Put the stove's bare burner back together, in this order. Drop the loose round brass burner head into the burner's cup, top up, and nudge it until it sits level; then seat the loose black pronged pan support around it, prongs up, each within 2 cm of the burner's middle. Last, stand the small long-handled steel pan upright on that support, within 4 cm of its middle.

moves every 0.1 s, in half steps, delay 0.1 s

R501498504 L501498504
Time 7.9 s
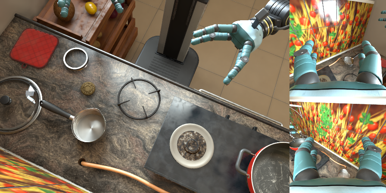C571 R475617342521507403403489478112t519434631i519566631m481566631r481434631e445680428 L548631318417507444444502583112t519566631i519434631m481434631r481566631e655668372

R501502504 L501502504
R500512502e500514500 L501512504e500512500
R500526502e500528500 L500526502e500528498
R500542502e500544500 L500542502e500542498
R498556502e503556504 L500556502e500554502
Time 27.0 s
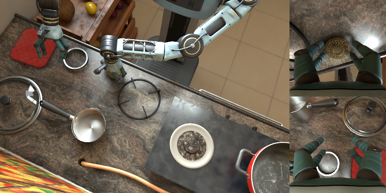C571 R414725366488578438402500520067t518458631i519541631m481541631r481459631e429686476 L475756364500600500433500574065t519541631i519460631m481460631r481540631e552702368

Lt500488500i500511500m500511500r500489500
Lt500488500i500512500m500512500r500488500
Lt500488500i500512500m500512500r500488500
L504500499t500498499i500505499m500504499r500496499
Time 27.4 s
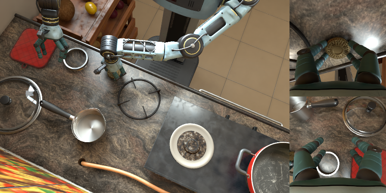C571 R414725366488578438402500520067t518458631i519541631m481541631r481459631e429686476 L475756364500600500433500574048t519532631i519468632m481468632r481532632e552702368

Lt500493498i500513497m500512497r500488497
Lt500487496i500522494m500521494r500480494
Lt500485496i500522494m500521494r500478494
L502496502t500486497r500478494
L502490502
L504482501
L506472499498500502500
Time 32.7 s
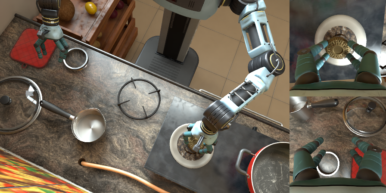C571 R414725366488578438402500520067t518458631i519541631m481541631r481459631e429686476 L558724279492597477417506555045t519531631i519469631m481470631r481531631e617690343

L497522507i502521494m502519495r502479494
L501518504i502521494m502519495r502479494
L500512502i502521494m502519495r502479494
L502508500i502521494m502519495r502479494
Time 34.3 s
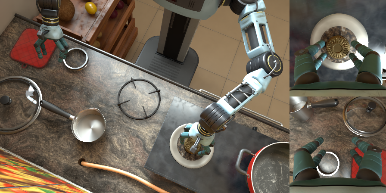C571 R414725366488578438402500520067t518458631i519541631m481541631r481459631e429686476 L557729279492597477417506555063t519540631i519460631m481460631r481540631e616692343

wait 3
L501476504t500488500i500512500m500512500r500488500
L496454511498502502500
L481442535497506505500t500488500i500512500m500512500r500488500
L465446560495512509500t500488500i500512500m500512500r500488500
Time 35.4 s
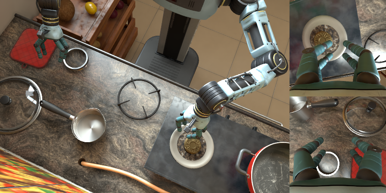C571 R414725366488578438402500520067t518458631i519541631m481541631r481459631e429686476 L547719295480594472425503566025t519521630i519480630m481479630r481520630e622692344

L434516611488536524500t500493499i500510498m500510498r500490498
L434520611488536524500t500490497i500514495m500515495r500486495
L434526611488536524500t500499501i500499502m500500502r500500502
L436528611489536524500t500499501i500501501m500501501r500499501
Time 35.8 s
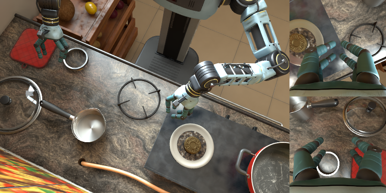C571 R414725366488578438402500520067t518458631i519541631m481541631r481459631e429686476 L535722312462588471439500579005t519512628i519491628m481491628r481509628e626697347

L436536609489538524500t500505503i500492504m500492504r500508504
L437542607489536524500i500495502m500495502r500505502e508536513
L442550598489532522500e504536512
L449556587493526517500i500498500e498536510
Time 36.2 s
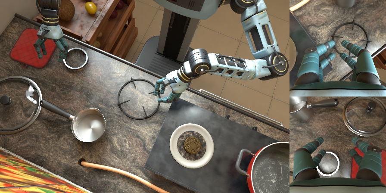C571 R414725366488578438402500520067t518458631i519541631m481541631r481459631e429686476 L524728329447580474456500590016t519517631i519484631m481484631r481516631e628702349

L463558564496518513500m500499500r500501500
L476554544497512509500
L489540524
L496526513
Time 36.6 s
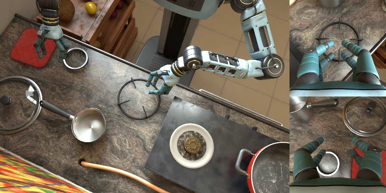C571 R414725366488578438402500520067t518458631i519541631m481541631r481459631e429686476 L519737338440577476463500593017t519517631i519483631m481483631r481517631e627708350

hold
hold
hold
hold
L507504503505500491500
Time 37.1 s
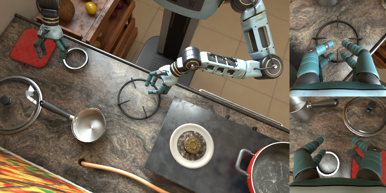C571 R414725366488578438402500520067t518458631i519541631m481541631r481459631e429686476 L518738338440576477464500593017t519517631i519483631m481483631r481517631e627708351

L511512504507500481500
L513518504512500470500
L511522504513500464500
L509522505516500459500
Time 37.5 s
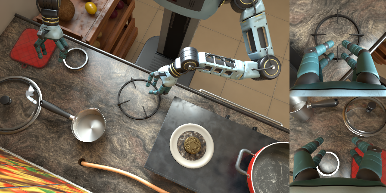C571 R414725366488578438402500520067t518458631i519541631m481541631r481459631e429686476 L520741339451585481464500593017t519517631i519483631m481483631r481517631e622708349

L509522505516500457500
L507522503516500457500
L504522501516500457500
L502522502516500459500
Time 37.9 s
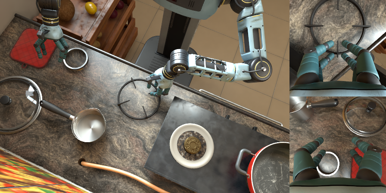C571 R414725366488578438402500520067t518458631i519541631m481541631r481459631e429686476 L521745339472596490464500593017t519517631i519483631m481483631r481517631e612706346

L502522502514500459500
L502522502512500462500
L500522502511500466500
L500524502509500476500
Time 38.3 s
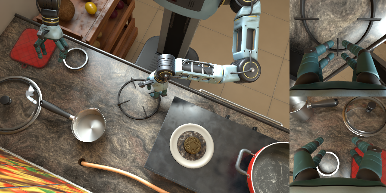C571 R414725366488578439402500520067t518458631i519541631m481541631r481459631e429686476 L522750340494600498464500593017t519517631i519483631m481483631r481517631e601705345

L502526502
L504520501
L504512501
hold
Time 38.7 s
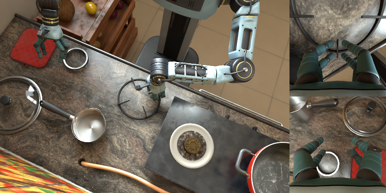C571 R414725366488578438402500520067t518458631i519541631m481541631r481459631e429686476 L522753340500600500464500593017t519517631i519483631m481483631r481517631e598706345

hold
hold
Lt500494500i500505500m500505500r500495500
hold
Lt500494500m500505500r500495500
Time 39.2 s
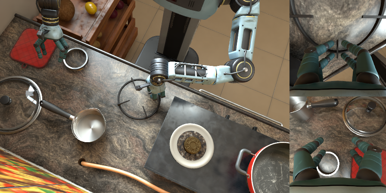C571 R414725366488578438402500520067t518458631i519541631m481541631r481459631e429686476 L522753340500600500464500593011t519513631i519486631m481486631r481514631e598706345

Lt500494500i500505500m500505500r500495500
Lt500494500i500505500m500505500r500495500
Lt500494500i500505500m500505500r500495500
L502498500t500499499i500502500m500503500r500495500
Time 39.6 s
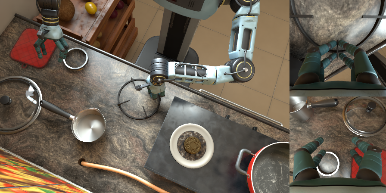C571 R414725366488578438402500520067t518458631i519541631m481541631r481459631e429686476 L522753340500600500464500593001t519508632i519490631m481490632r481509631e598706345

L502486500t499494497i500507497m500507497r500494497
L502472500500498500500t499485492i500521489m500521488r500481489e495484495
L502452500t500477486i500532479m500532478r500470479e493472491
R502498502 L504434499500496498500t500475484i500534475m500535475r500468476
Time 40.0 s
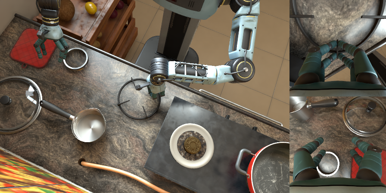C571 R414725366488578438402500520067t518458631i519541631m481541631r481459631e429686476 L522750340500600500463500593000t518506631i519492631m481492631r481506630e598704345

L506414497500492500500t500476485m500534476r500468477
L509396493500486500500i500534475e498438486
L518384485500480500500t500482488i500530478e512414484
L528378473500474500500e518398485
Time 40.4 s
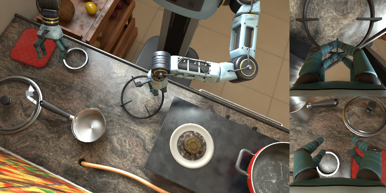C571 R414725366488578438402500520067t518458631i519541631m481541631r481459631e429686476 L523735338500600500457500590000t519501628i519494630m481492631r481506630e598695342

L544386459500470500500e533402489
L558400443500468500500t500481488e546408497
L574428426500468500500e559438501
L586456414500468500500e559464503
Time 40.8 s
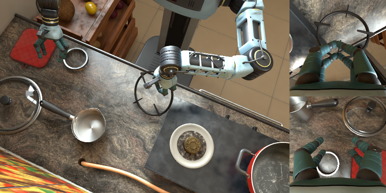C571 R414725366488578438402500520067t518458631i519541631m481541631r481459631e429686476 L530718330500600500443500582000t519502628i519493631m481492631r481506630e605680341

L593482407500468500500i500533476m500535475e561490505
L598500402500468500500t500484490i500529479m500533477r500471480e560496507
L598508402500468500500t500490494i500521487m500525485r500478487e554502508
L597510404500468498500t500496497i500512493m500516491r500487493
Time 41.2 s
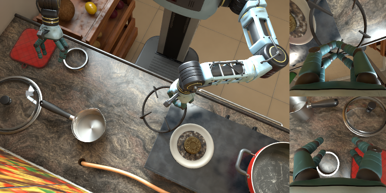C571 R414725366488578438402500520067t518458631i519541631m481541631r481459631e429686476 L545717314499600500429499570000t519502629i519492631m481495630r481503629e615679342

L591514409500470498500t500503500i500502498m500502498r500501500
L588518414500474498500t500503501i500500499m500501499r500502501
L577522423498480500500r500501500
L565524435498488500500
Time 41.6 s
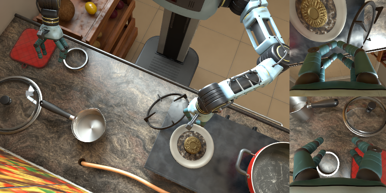C571 R414725366488578438402500520067t518458631i519541631m481541631r481459631e429686476 L560719300500600501419499559000t519506629i519491630m481492630r481506630e621680344

L548528454t500502501i500499501m500501501r500500501
L532528471498496498500t500501501m500502501
L520522483i500500501
Lt500499501i500502501r500498501
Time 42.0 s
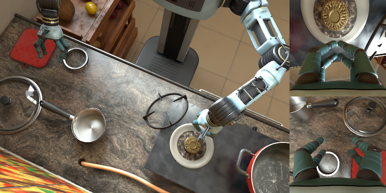C571 R414725366488578438402500520067t518458631i519541631m481541631r481459631e429686476 L566723293500600500417500556001t519507630i519490631m481493632r481507631e622682344

L506506497i500503500r500498500
Lt500498500i500504500m500502499
Lt500492495i500514493m500517492r500485492
Lt500483489i500526483m500529481r500472482
Lt500481488i500529480m500532478r500470479
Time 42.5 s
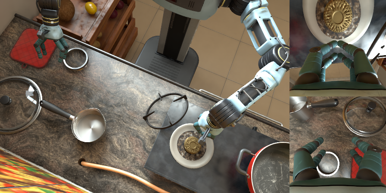C571 R414725366488578438402500520067t518458631i519541631m481541631r481459631e429686476 L567724293500600500417500556000t519504629i519494630m481495631r481505631e622682344

Lt500489494i500519489m500522487r500479488
L499488504502504500500t500492495i500515490m500518489r500483489
L495468505501512496500t500501498i500504496m500506495r500495495
L491454505505524491500t500511501i500491500m500491499r500509499
L485450506506536487500t500515502i500486502m500485501r500514501
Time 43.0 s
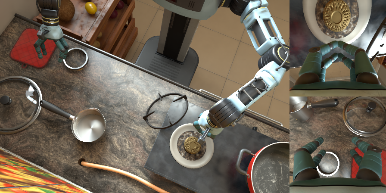C571 R414725366488578438402500520067t518458631i519541631m481541631r481459631e429686476 L566721293502600501420501560000t519508629i519493629m481494630r481507629e620680344

L481456509507546483500t500512502
L477462512509554478500t500506501m500492501r500508501e440466493
L472468512509558476500t500501500i500497500e435458496
L468472515511560476500t500499500r500500501e431448500
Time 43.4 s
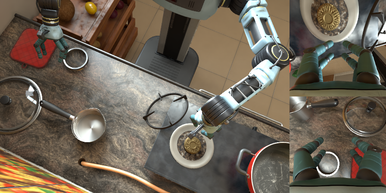C571 R414725366488578439402500520067t518458631i519541631m481541631r481459631e429686476 L562714294514599504441505580022t519519631i519481631m481481631r481519631e611675342

L464478516511558478500i500501500m500501500r500499500e432452504
L462482518511558478500e432454508
L460488518509558478500t500499500r500499500e431460509
L460494518509560478500i500501500m500501500r500499500e435468512
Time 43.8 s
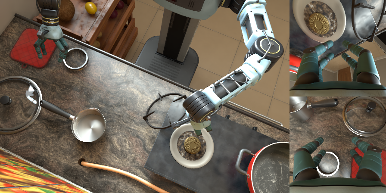C571 R414725366488578439402500520067t518458631i519541631m481541631r481459631e429686476 L556711297528596503471505596020t519518631i519482631m481482631r481518631e601667343

L458500519509560478500e435478512
L458502519509558478500t500499501i500501500m500501500r500499500e435482514
L458504519511558478500i500501500e438488516
L460504518511558478500
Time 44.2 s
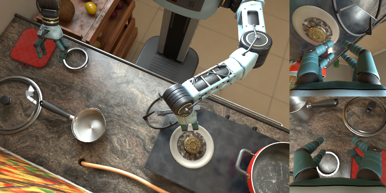C571 R414725366488578438402500520067t518458631i519541631m481541631r481459631e429686476 L549711299539592497505501600018t519517631i519483631m481483631r481517631e591664345

L460504518511558478500t500499500
L460506518509560478500e448494516
L461506520509560478500e452490517
L461506520509560478500e454492517
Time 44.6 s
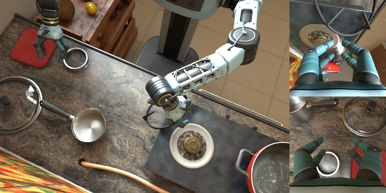C571 R414725366488578439402500520067t518458631i519541631m481541631r481459631e429686476 L542712302548587487538493592017t519517631i519483631m481483631r481517631e583663348

L461506520509558478500e458496517
L463508520511558478500
L462510518511558476500
L463512520511558478500
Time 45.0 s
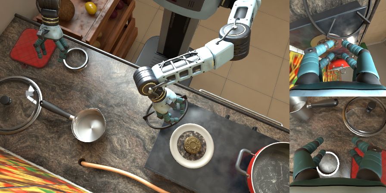C571 R414725366488578438402500520067t518458631i519541631m481541631r481459631e429686476 L536713305553581475564481574017t519517631i519483631m481483631r481517631e577662350

L465514520509558478500
L467516519509554480500
L470518517507548483500
L472522516506536487500
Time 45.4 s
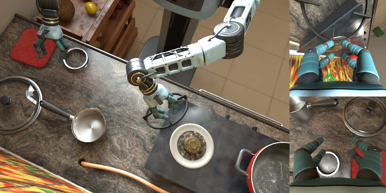C571 R414725366488578438402500520067t518458631i519541631m481541631r481459631e429686476 L530716307553576463581469550017t519517631i519483631m481483631r481517631e573663351

L478520514505526491500
L485514510
L495506505502508498500
hold
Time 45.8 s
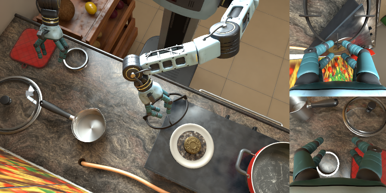C571 R414725366488578438402500520067t518458631i519541631m481541631r481459631e429686476 L526719309551575458584464540017t519517631i519483631m481483631r481517631e571664352

L502500502
L502500502
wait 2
L510510497498500500500
L519520491496500503500e509500495
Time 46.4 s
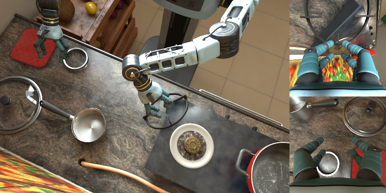C571 R414725366488578438402500520067t518458631i519541631m481541631r481459631e429686476 L526719308551575458585464539017t519517631i519483631m481483631r481517631e571664352

L526530486492500503500
L530532481492500503500
L530532483
L526530486
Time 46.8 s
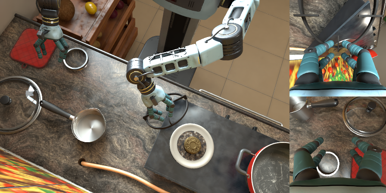C571 R414725366488578438402500520067t518458631i519541631m481541631r481459631e429686476 L530724306550574455585467541017t519517631i519483631m481483631r481517631e574665350

L523524488
L517518491
L511510494
hold
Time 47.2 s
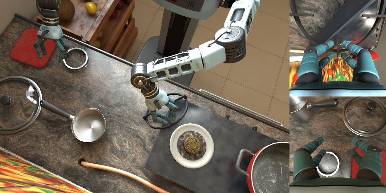C571 R414725366488578438402500520067t518458631i519541631m481541631r481459631e429686476 L533728304550574455585467541017t519517631i519483631m481483631r481517631e576666349

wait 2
Lt500494500i500505500m500505500r500495500
hold
Lt500494500i500505500m500505500
Lt500494500i500505500m500505500r500495500
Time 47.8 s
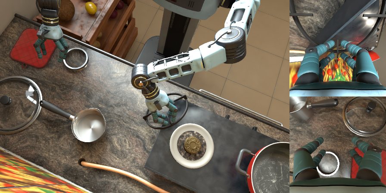C571 R414725366488578438402500520067t518458631i519541631m481541631r481459631e429686476 L533728304550574455585467541009t519512631i519487631m481487631r481513631e576666349

Lt500494500i500505500m500505500r500495500
Lt500495500i500505500m500505500r500495500
Lt500500499i500505500m500503500r500495500
Li500500499m500500499r500495500
